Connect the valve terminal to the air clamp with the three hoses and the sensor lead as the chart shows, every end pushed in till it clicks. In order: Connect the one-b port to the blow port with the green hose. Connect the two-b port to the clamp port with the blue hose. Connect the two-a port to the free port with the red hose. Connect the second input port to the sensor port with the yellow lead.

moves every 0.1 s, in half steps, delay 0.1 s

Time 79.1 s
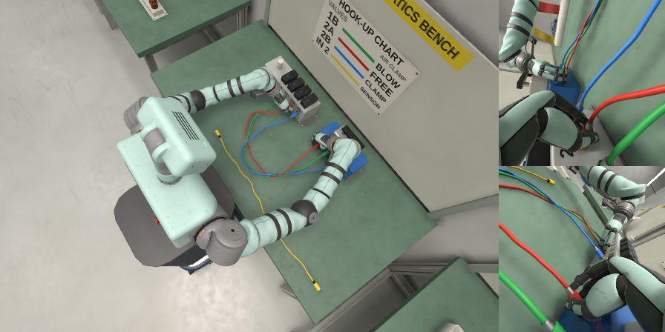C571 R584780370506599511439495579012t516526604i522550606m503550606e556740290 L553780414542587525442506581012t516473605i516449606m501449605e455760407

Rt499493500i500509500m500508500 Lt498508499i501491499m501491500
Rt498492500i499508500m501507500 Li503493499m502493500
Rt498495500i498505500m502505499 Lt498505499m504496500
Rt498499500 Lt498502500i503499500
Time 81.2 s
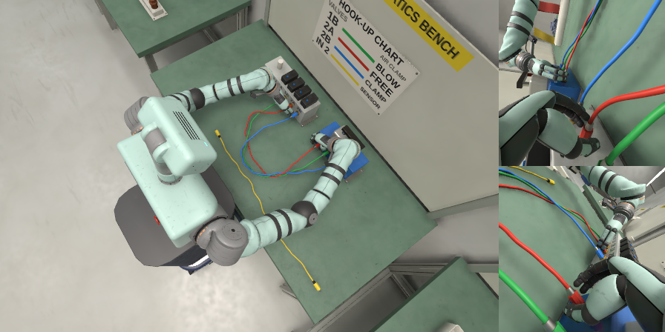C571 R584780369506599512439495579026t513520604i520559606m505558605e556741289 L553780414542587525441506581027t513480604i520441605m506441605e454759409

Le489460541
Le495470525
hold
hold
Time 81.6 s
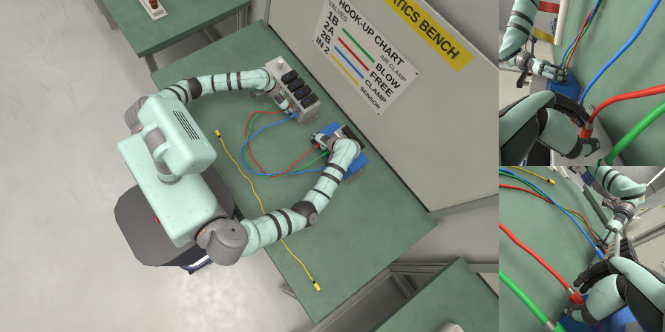C571 R584780370506599511439495579026t513520604i520559606m505558605e556741289 L553780414542587525441506581027t513480604i520441605m506441605e451751417

hold
R495488497 L497488498
R495480494 L492480497
R492472483502504497500 L483472496498496499500
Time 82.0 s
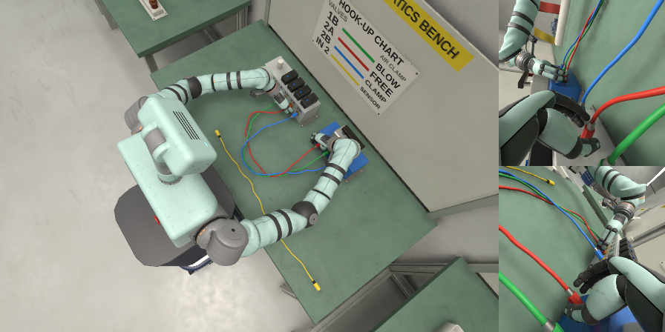C571 R584778369506599511439495579026t513520604i520559606m505558605e556741288 L553779414542587525441506581027t513480604i520441605m506441605e451751417

R490468469505512496500 L475468495497492498500
R490468450509520497500 L462468496495484494500
R491472431513526495500 L450472500490478493500
R489482413517534492500 L438478502488472492500
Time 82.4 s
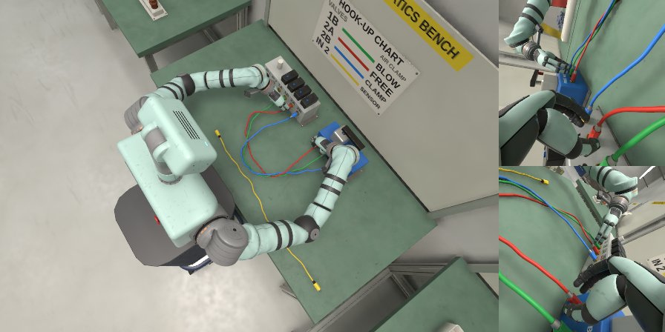C571 R583772361511598516448492585026t513520604i520559606m505558605e557744277 L546773414543587526434510575027t513480604i520441605m506441605e444751420

R491488402518540491500e468550377 L432486504487468491500
R491490400518542491500 L429490505487468491500
R493492401518542491500 L428490507487466491500
R494494402518542491500 L429490508487466491500
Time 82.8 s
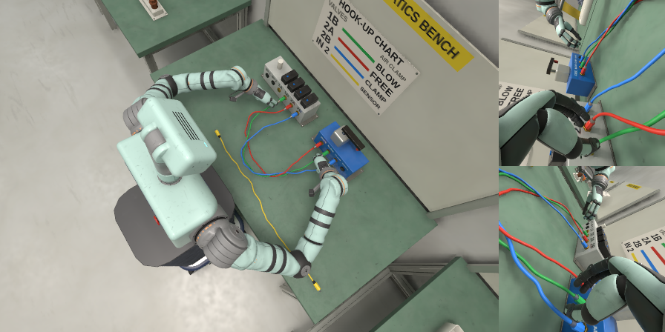C571 R581770340525594524475482595026t513520604i520559606m505558605e551754249 L531770415542586527419522555027t513480604i520441605m506441605e427754421

R494494402517542492500e423534407 L431492506487466491500e431528470
R493498403515542496500e419532423 L433496506486466495500e437530465
R495504405510544500500e421524434 L435502507487464498500
R497510408502542504500e429516447 L435510507488464504500
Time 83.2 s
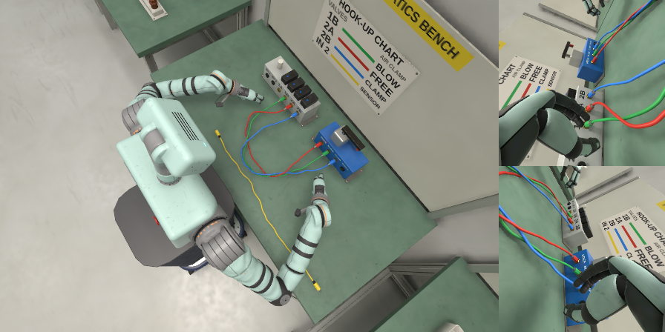C571 R580769319537589525505471595026t513520604i520559606m505558605e535761228 L516769416539587529410531530027t513480604i520441605m506441605e411760415

R499516412498542511500 L438516506486464510500
R498520414494542515500 L439518507487462513500
R498522414493542517500 L439520507487462513500
R500520415493542517500e456502472 L441520506485462514500
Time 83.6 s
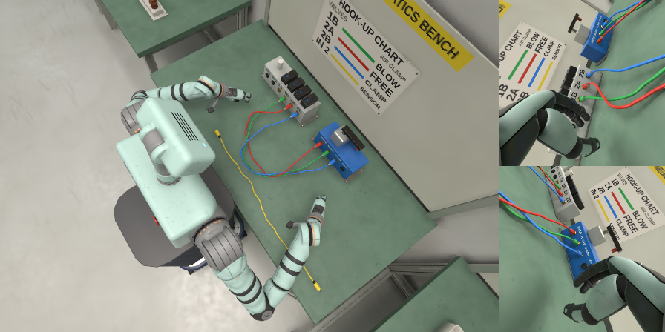C571 R580773299535593513537474589026t513520604i520559606m505558605e521763216 L502773418525592529404527500027t513480604i520441605m506441605e401764407

R498522414492542516500e458502476 L441522506487462515500
R499522412490542518500e461498476 L439522507487462515500
R500520415493542517500 L441520508485464514500
R498518424494538515500 L447518507487468513500
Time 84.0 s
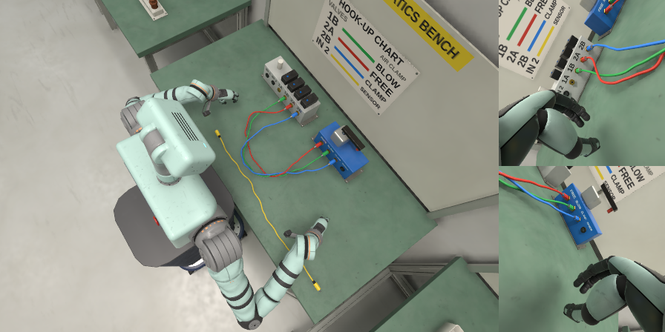C571 R579778280524597499566485574026t513520604i520559606m505558605e512763210 L488778419508597523406515470027t513480604i520441605m506441605e395766401

R499516434493532514500 L455518506489472512500
R499512451493524510500 L466512504493480510500
R500508468497516505500 L479506503497488505500
R498502484 L490502500498494503500
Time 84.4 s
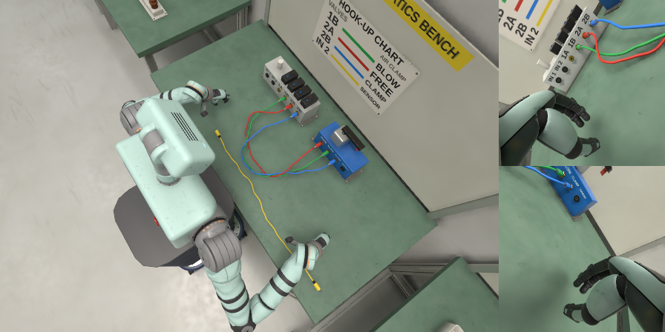C571 R579781268514599491581493559026t513520604i520559606m505558605e506761207 L479781420498599517412506453027t513480604i520441605m506441605e391767398

R499498494499502502500
hold
hold
hold
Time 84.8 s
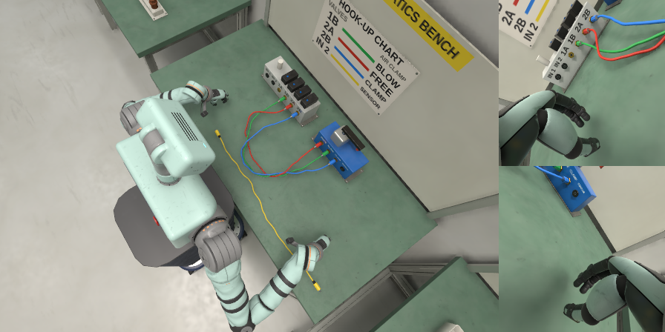C571 R579782266513599490582495557026t513520604i520559606m505558605e506761206 L478782420497599516413505451027t513480604i520441605m506441605e391767397

hold
B498496500
B492486499
B485473498
L499490487 B479463497
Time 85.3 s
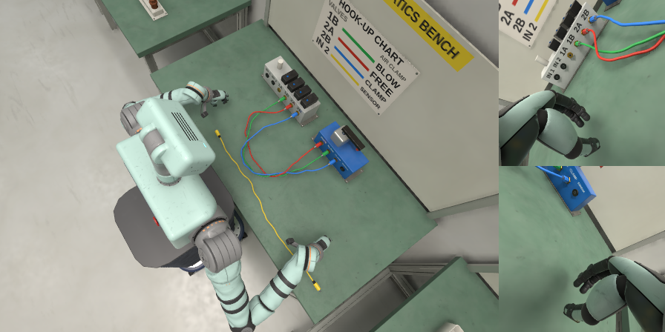C571 R579781265513599490582495557026t513520604i520559606m505558605e506761203 L479782418497599515413505451027t513480604i520441605m506441605e392767394

B476457497
B476457497
B480463498
B486474498
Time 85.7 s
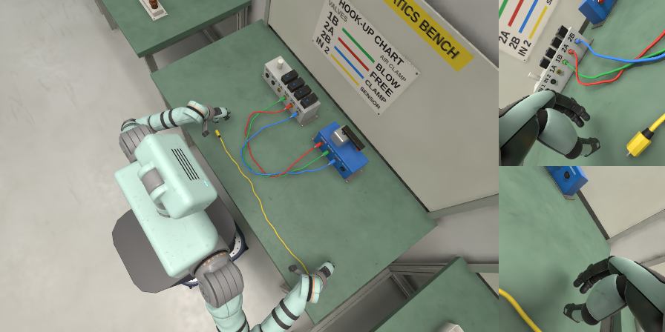C571 R580782240513599491583494556026t513520604i520559606m505558605e507761182 L482781395497599517412505452027t513480604i520441605m506441605e394767375

B494488499
hold
hold
hold
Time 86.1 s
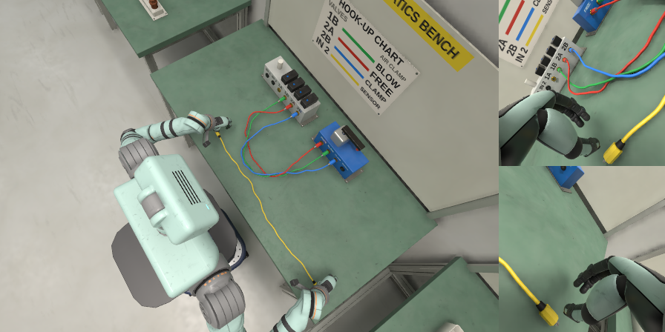C571 R581781233513599490583494556026t513520604i520559606m505558605e508761174 L483781388497599516412505452027t513480604i520441605m506441605e395767367

hold
hold
R498498496
hold
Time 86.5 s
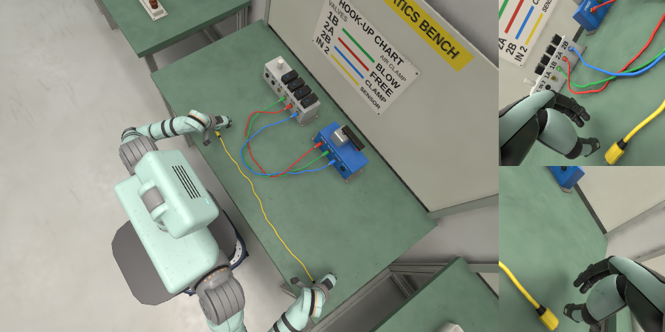C571 R581781233513599490583495556026t513520604i520559606m505558605e508761174 L483781389497599516412505452027t513480604i520441605m506441605e396767367

hold
hold
R492506494 L491506496
R483516489 L482516491
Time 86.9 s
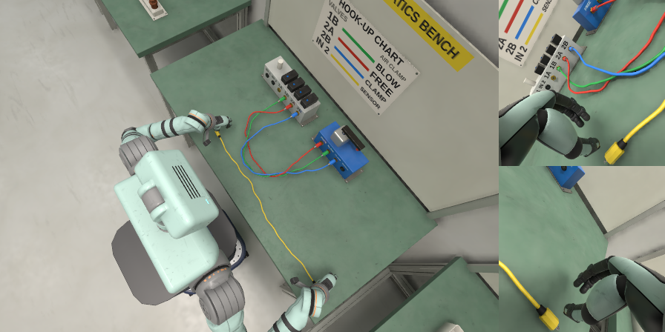C571 R581782234513599490583495556026t513520604i520559606m505558605e508761175 L483782389497599516412505452027t513480604i520441605m506441605e396767367

R477526485 L476526486
R477532485 L474532488
R485532490 L483532493
R493528496 L492528497
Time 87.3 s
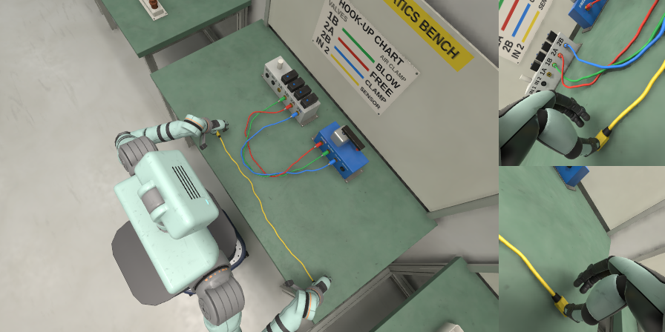C571 R577788231513599490583495556026t513520604i520559606m505558605e500762174 L478788387497599516412505452027t513480604i520441605m506441605e389767362

R498520499 L498520499
R500510500 L498512499
hold
hold
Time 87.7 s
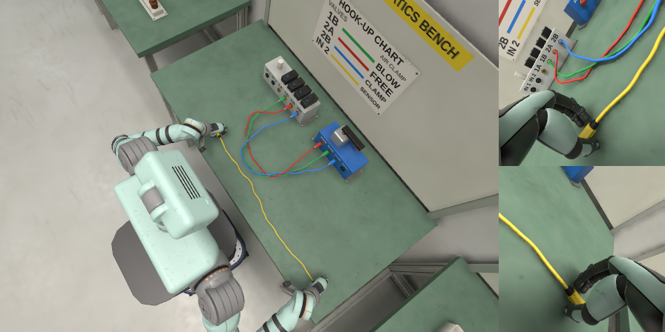C571 R577793230513599490583495556026t513520604i520559606m505558605e497763175 L478793386497599516412505452027t513480604i520441605m506441605e387768359

R497498501
Rt500505500i500494500m500495500 Lt500495500i500504500m500505500
Rt500505500
Ri500494500 Li500505500
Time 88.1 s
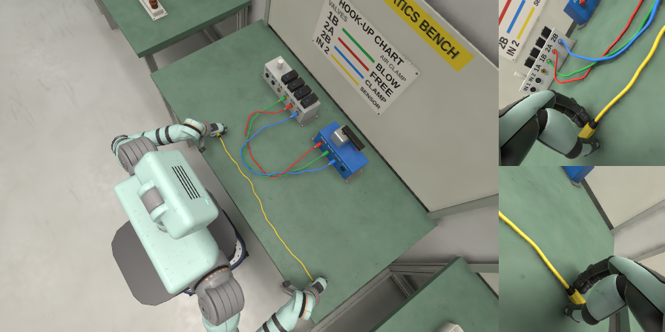C571 R576793231513599490583495556023t513521604i520556606m505556605e497764175 L477793386497599516412505452023t513479604i520443605m506443605e387768359

Rt500505500i500493499m500495500 Lt500496500i500505500m500505500
Rt500504500i500494500m500495500 L500498500t500496500i500505500m500505500
Rt500504500i500494500 Lt500496500i500505500m500505500
Rt500499500i499500500m500495500 Lt500498500i500505500m500503500
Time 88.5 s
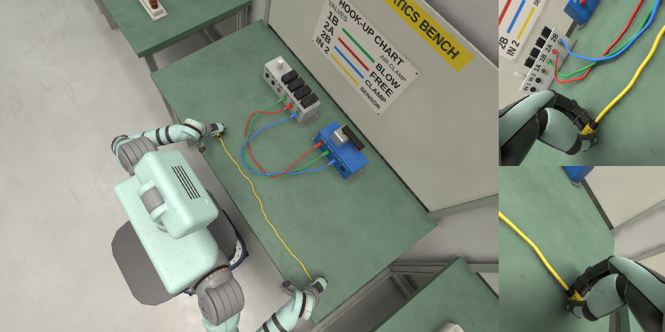C571 R576793231513599490583495556013t513525605i520550606m505551605e497764175 L477793386497599516412505452013t513474605i520448605m506449605e387768359

Rt500505499i499497499m500498499 Lt500497499i500501499
Rt501512496i499494497m500496497 Lt501490497i499504498m499504498
Rt502520493i498490496m500494496 Lt502482494i498507497m499508496
Rt502520492m500493496 Lt502481493i498508497m499509495
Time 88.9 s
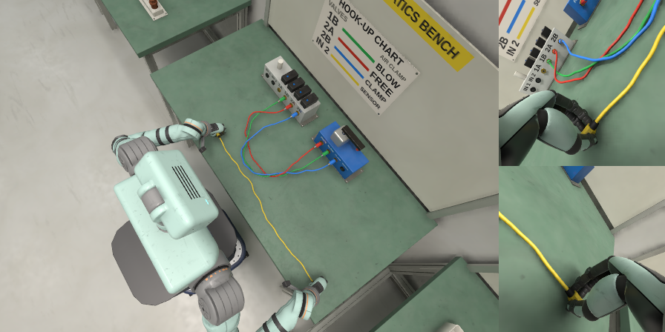C571 R576793231513599490583495556011t512526604i520549605m505549605e497764175 L478793386497599516412505452011t513473604i520450605m505450605e387768359

Rt502519493i498490496m499492497 Lt502481493i498509497
hold
Rt502518494
hold
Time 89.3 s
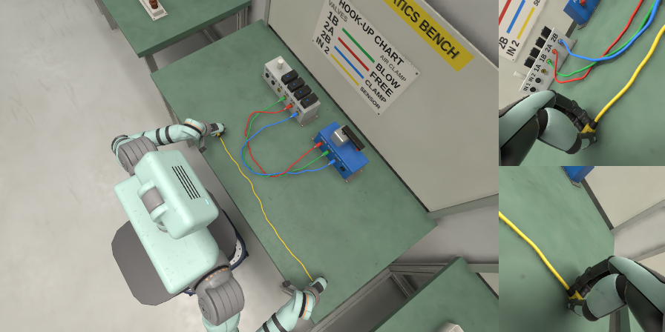C571 R576793231513599490583495556009t512527604i520548605m505549605e497764175 L478793386497599516412505452010t513472604i520450605m505450605e387768359

R500494500 L500494500
R500486500 L500486500
R501478503500498500500 L502478501500502500500
R502470511500492500500 L506470502500508500500
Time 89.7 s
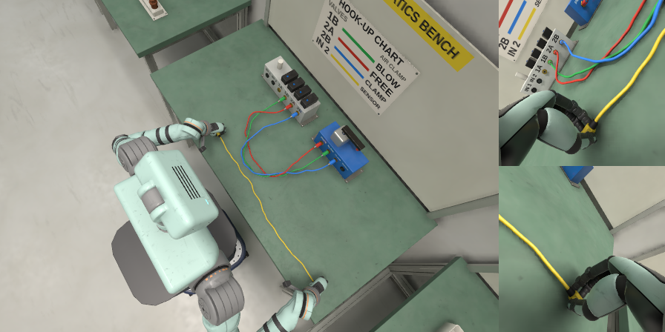C571 R576791231513599490583495556009t512527604i520548605m505549605e497763175 L478791386497599516412505452010t513472604i520450605m505450605e388768359

R505462525500482500500 L517464504500516500500
R510458540500472500500 L529460507500526500500
R515458553500464500500e568478499 L538460511498536499500t501482494m500508497
R519462563501456503500e578476506 L546462511498542499500
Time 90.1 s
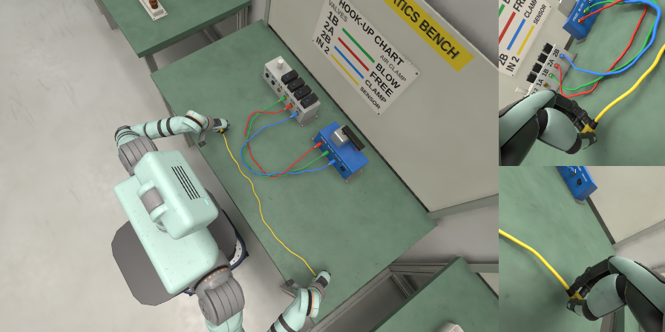C571 R578783238515599492572495569009t512527604i520548605m505549605e506759173 L483784387499599516406505467010t513472604i520450605m505450605e391764367

R520464568501450503500e583472512 L550464511497546501500
R519464570502448501500e585474520 L551464514497548501500
R516466566502452501500e577476525 L547466512498546499500
R516468556502458501500e567480530 L541470510498540499500
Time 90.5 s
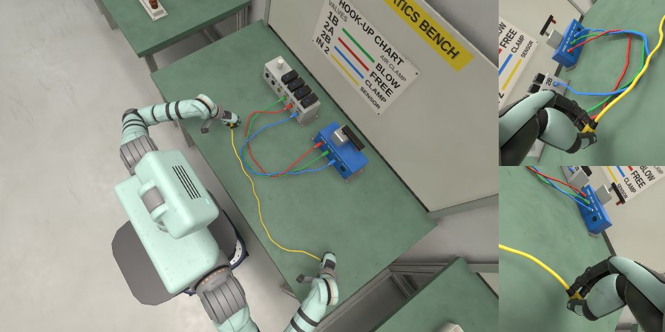C571 R583776253515599497542496591009t512527604i520548605m505549605e524754176 L494776390504599514400504501010t513472604i520450605m505450605e398756382

R512474544502466501500 L531474508498530499500
R506482530502478501500 L518482505499520497500
R502488516503488499500 L509486501501512498500
R499492504
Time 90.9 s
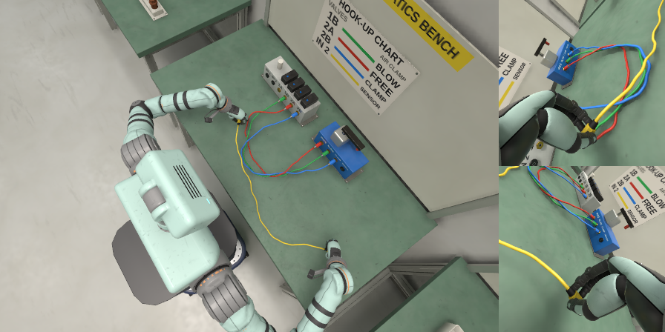C571 R585772262515599501521496598009t512527604i520548605m505549605e536750181 L501772392508599513403505522010t513472604i520450605m505450605e406751388

hold
L498498499
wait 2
R497498501
R497500501 Lt500483493m499509496
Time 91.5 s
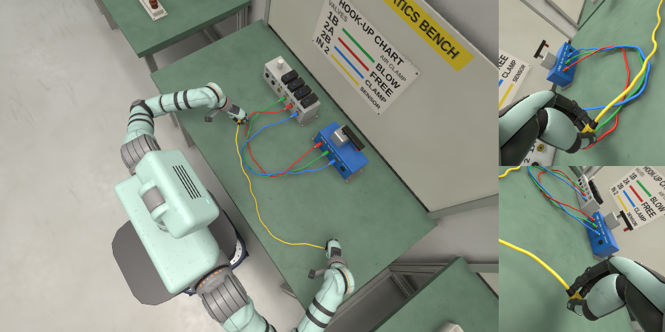C571 R586772262515599502520495598009t512527604i520548605m505549605e536750182 L501772392508599513403505523010t513472604i520450605m505450605e406751389

hold
hold
hold
B502503500
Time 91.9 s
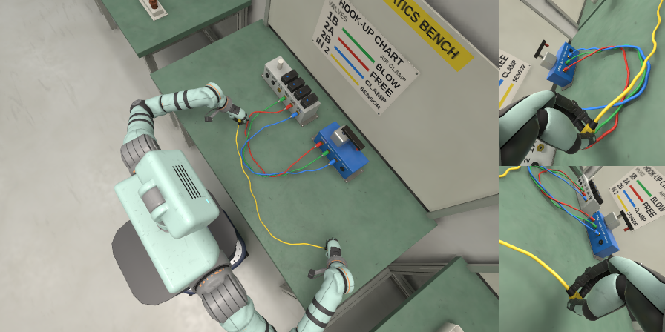C571 R585772263515599502520495598009t512527604i520548605m505549605e536750182 L501772392508599513403505523010t512472604i520450605m504450605e406751389

B507513500
B514527500
B520538500
B524545500
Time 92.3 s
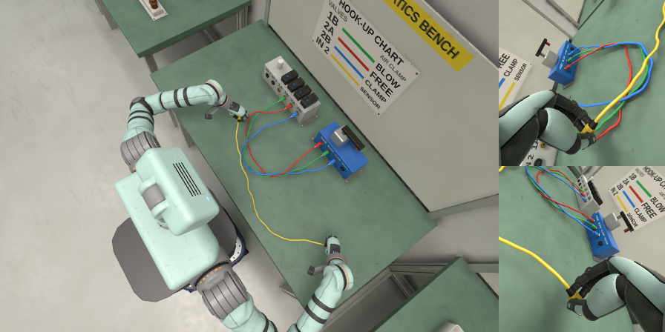C571 R585772267515599503520494598009t512527604i520548605m505549605e536750189 L501771397508599514403504523010t512472604i520450605m504450605e406751395

B525547500
B523544500
B519537500
B514525500
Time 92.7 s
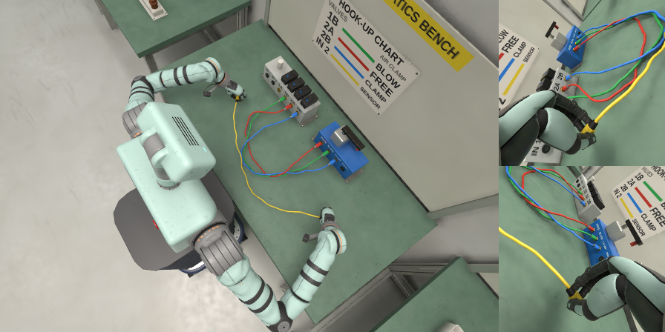C571 R582772293515599501520496598009t512527604i520548605m505549605e533750211 L498772422508599512403505523010t512472604i520450605m504450605e404751418

B506511500
hold
hold
hold
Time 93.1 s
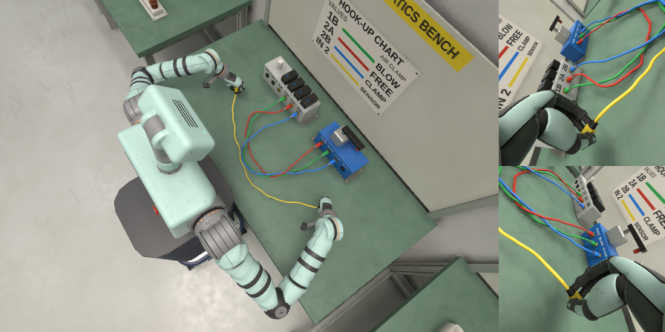C571 R582772300515599502520495598009t512527604i520548605m505549605e532750218 L497772429508599513403505523010t512472604i520450605m504450605e403751426

hold
hold
hold
hold
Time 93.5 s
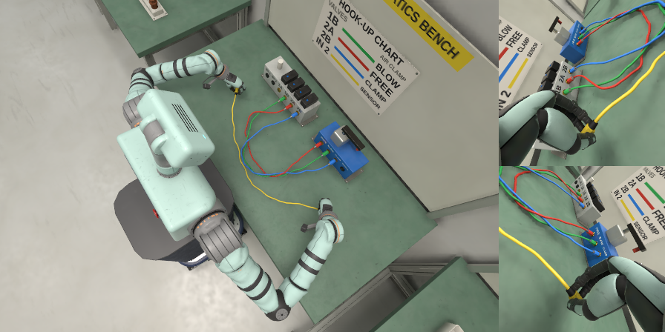C571 R582772299515599502520495598009t512527604i520548605m505549605e532750218 L497772429508599513403505523010t512472604i520450605m504450605e403751425

hold
R501498506500494500500 L506496499500506500500
R504498519500486500500 L512498503500514500500
R508498534500476500500 L523500508500522500500
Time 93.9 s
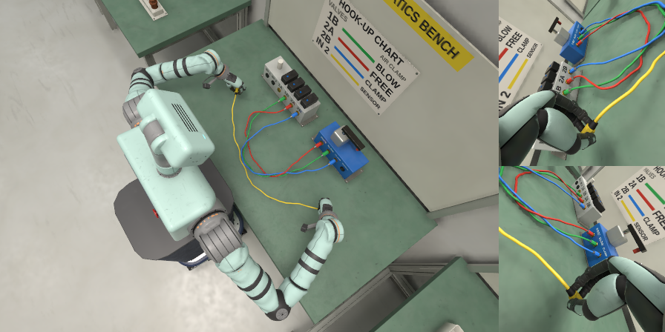C571 R582772300515599502518495598009t512527604i520548605m505549605e533750219 L498771428508599513403505525010t512472604i520450605m504450605e403751426

R511500548500466500500 L532500509500530500500
R515500560502458501500 L541500510500540500500
R518500567501452503500 L547500512497546501500
R519500570500448500500e553498587 L550500511497548501500e579496511
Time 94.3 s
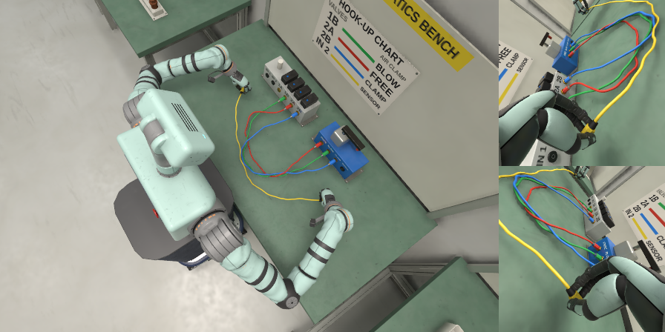C571 R585773310513599506493495600009t512527604i520548605m505549605e542750229 L505772431510599510412504546010t512472604i520450605m504450605e412750429

R519498570500448500500e548498594 L550500511500546500500
R520500564502454501500 L546502514500542500500
R520502556502460501500 L543504514500538500500
R519504544501470498500 L536504514500530500500
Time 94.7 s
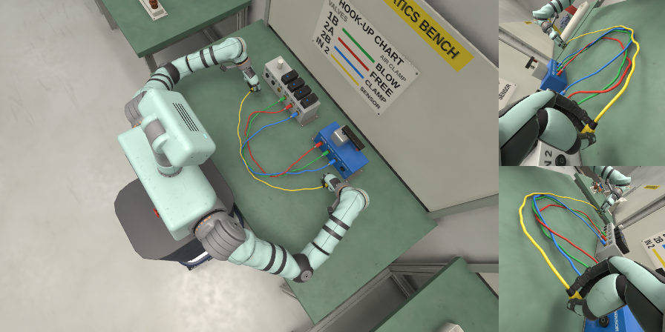C571 R589774326508599510456495590009t512528604i520548605m505549605e553749248 L517774434512599505433505574010t512472604i520450605m504450605e430748431

R519504529501478498500 L527504513501520498500
R515502517500486500500 L519502508501512498500
R509502508 L511500505500506500500
R503500502499498497500 L503500502t501486495i499508497
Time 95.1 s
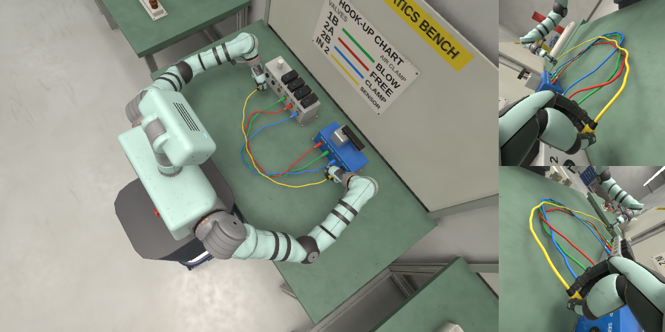C571 R594775334506599512440494580009t512528604i520548605m505549605e557745261 L524775437513599502447505585010t512472604i520450605m504450605e442745430

Lt500489497i499507498m501507497
hold
hold
Lt501487496i499506498
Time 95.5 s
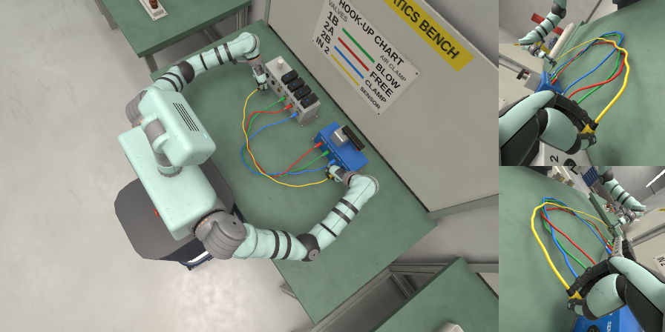C571 R594776334507599512439495579009t512528604i520548605m505549605e557745262 L524776437513599502448505585010t512473604i520450605m506450605e443745430

hold
L497496501
hold
Lt502486495
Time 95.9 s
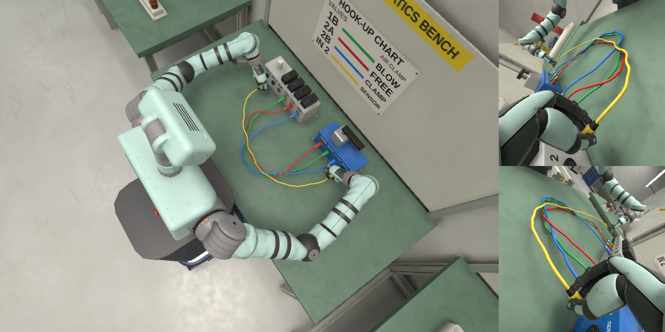C571 R595776334507599511439495579009t512528604i520548605m505549605e557745262 L524776437513599502448505585010t512473604i520451605m506450605e443745430

Lt502485495i499506498
hold
Li499507497m499508496
R503500502 L503500502
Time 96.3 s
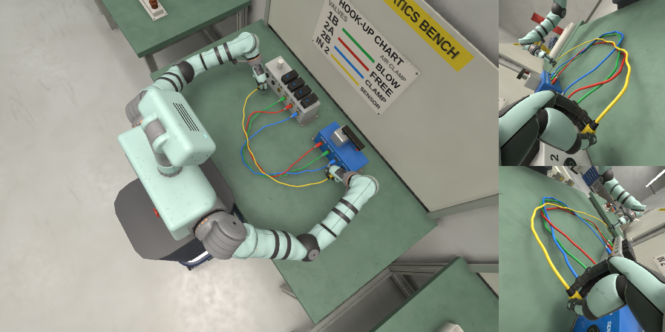C571 R595776334507599511439495579009t512528604i520548605m505549605e557745262 L524776437513599502448505585010t512473604i520450605m506450605e443745430

R508504506500502500500 L508504506500498500500t502484494
R513508509 L516508508501494498500
R517510511 L521512512501494498500
R518510512500502500500 L521510512500494500500t501483494i498508497m499508496
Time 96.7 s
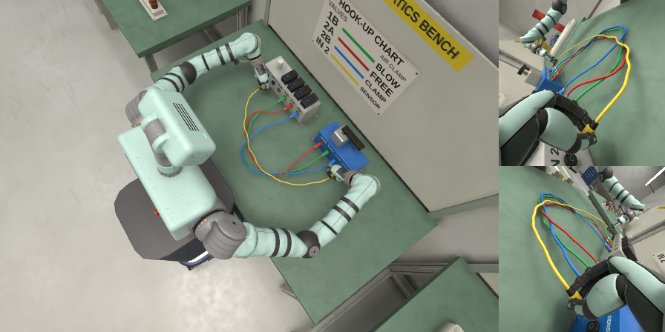C571 R597778336507599511440495580009t512528604i520548605m505549605e558745265 L527778439513599502446506584010t513473604i520450605m506451605e445745430

R518508512 L519506510t501482494i498509497m499509496
R515502510 L516502508503498499500
R512498508 L513500509
R510496507 L510496507
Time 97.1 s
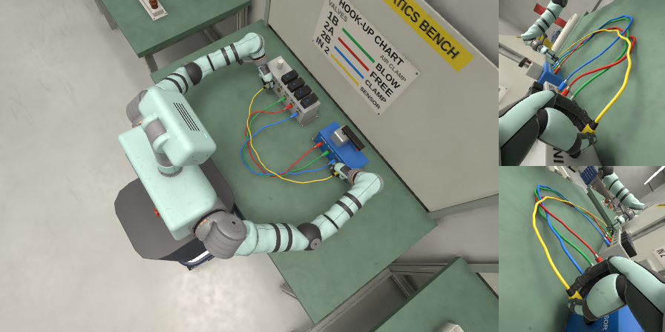C571 R601780338506599511441495580009t512528604i520548605m505549605e558743270 L532780442513599503444505583010t512472604i520450605m505451605e451744428

R507496504i497489496m500491496 L505496503
L503496502
hold
hold
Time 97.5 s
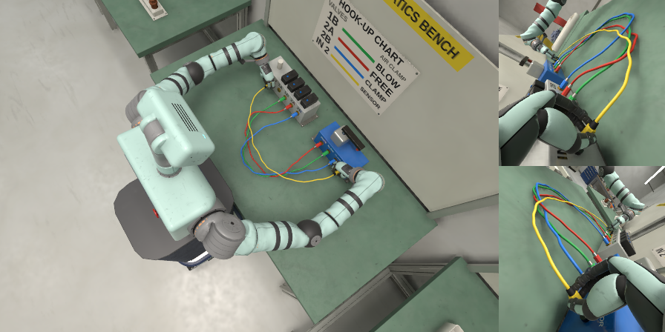C571 R602779339507599511441495580009t513528604i520549606m505550605e559742273 L533780443513599503444505583010t513472604i520450605m506450605e453743428

hold
R504498501t501520492i498487494m500489494 L502496504t502479491i498511496m499511494
R509498501t503527487i497483492m499486492 L506498506t503472486i498514494m499514492
R514498504t503528487 L508498510t503471486i498515494m499515492
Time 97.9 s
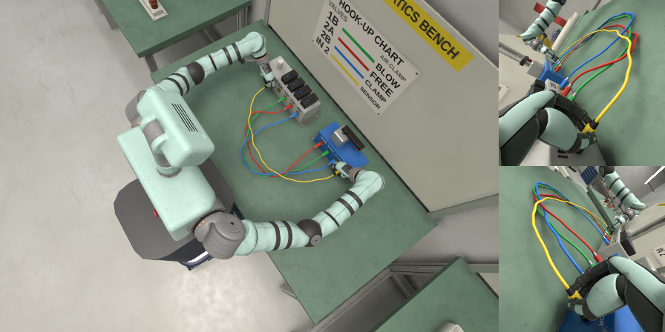C571 R603780339506599511441495580009t513528604i521548605m506549605e559741274 L533779443513599503444505583009t513472604i520450605m506450605e454742428

R517498507t503529486 L511498512t502471486i497516494m498516492
R516498508i493484493m500485492 L513500513
R514500507 L512500510
R509500504 L508500506
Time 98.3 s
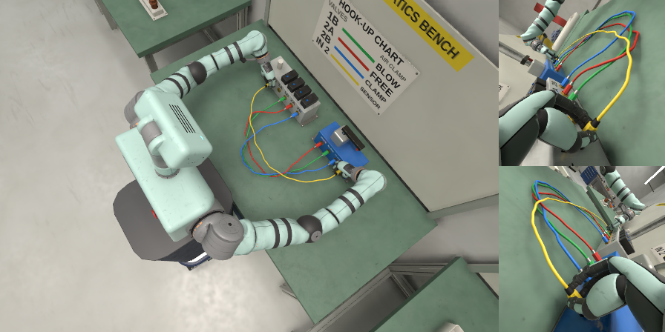C571 R605779340506599511441495580008t515528604i525547605m505550605e560739277 L534779444513599503444505583009t515471604i520450606m509450605e457740427

R502498501i491483492 L502498501
R497498498 L497498498
R495496497 L495498497
R497496498 L495498497
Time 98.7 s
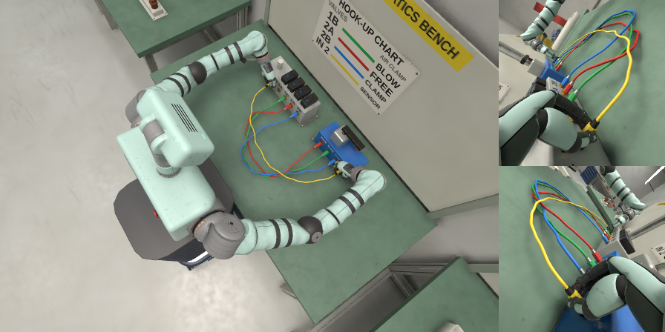C571 R604780340507599511441495580009t514528604i518549606m506550605e560740276 L534780444513599503444505583009t514471604i519450606m509450605e456741427

hold
Rt502528487i500482492m498486493 L497496498
Lm496517491
hold
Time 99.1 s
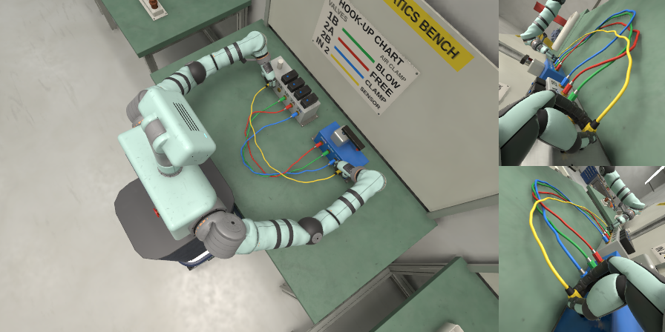C571 R604780340507599511441495580009t513528604i515550606m505549605e559741275 L534780444513599503444505582009t513471604i519450605m508450605e455742428

Rt501528487m500485492
hold
Rt500515494i503490496m500492496 Lt502485495i500508497m502509496
Rt501500500i500501500m499500500 Lt501500500i501500500m501500500
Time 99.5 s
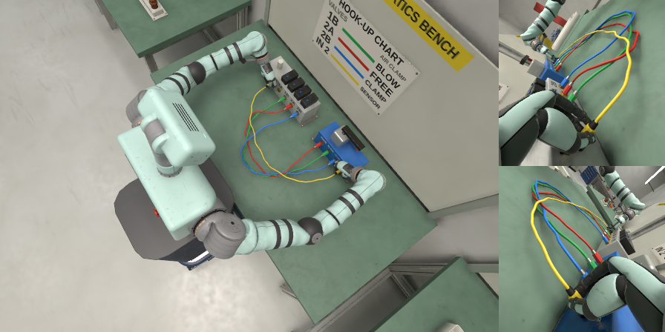C571 R604780340507599511441495580009t513528604i514549605m505549605e559741275 L534780444513599503444505583009t512471604i518450606m502450605e455742427

R499496497t500499500m499501500 Lt500501500i500499500m501499500
Rt500499500i498502500m500501500 Lt500501500i499498500m500498500
Rt500498500i499501500m500502500 Lt500501500i499498500m500498500
Rt500497500i499502500m500502500 Lt500502500i500498500m500498500
Rt500493500i502507500m500508500 Lt500508500i500493500m500493500
